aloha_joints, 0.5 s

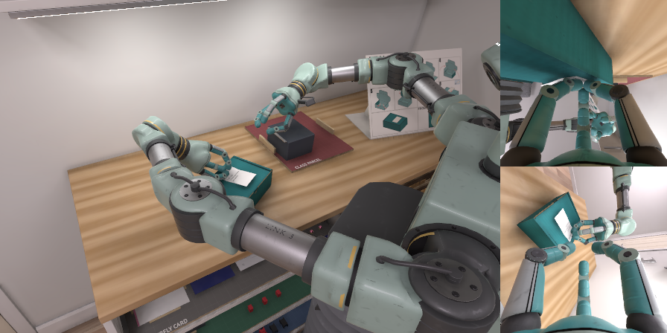R joints 96 53 -108 82 -26 67 117, 552 -171 168, 6 95 -31, 76 16 63, 29, tips 0 -23 147, 20 11 147, -20 12 146. L joints 85 10 -86 40 -80 104 -2, 583 -21 80, -33 -67 -67, 92 -9 -37, 4, tips 0 9 146, 9 -5 147, -9 -5 147. Torso joints 256. Base. Camera 117 521 650, 45 -65 -62, -81 -59 3
[1.481, 0.176, -1.499, 0.702, -1.401, 1.816, -0.032, 0.02, 0.000, 0.009, 0.146, 0.009, -0.005, 0.147, -0.009, -0.005, 0.147, 1.683, 0.931, -1.887, 1.431, -0.461, 1.169, 2.042, 0.21, 0.000, -0.023, 0.147, 0.020, 0.011, 0.147, -0.020, 0.012, 0.146, 0.256, 0.000, 0.000, 0.000]

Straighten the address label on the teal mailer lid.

[1.525, 0.195, -1.519, 0.798, -1.439, 1.772, 0.131, 0.11, 0.000, 0.023, 0.152, 0.014, 0.000, 0.148, -0.009, -0.005, 0.147, 1.684, 0.932, -1.887, 1.435, -0.460, 1.165, 2.045, 0.21, 0.000, -0.024, 0.146, 0.020, 0.011, 0.147, -0.020, 0.012, 0.146, 0.256, 0.000, 0.000, 0.000]
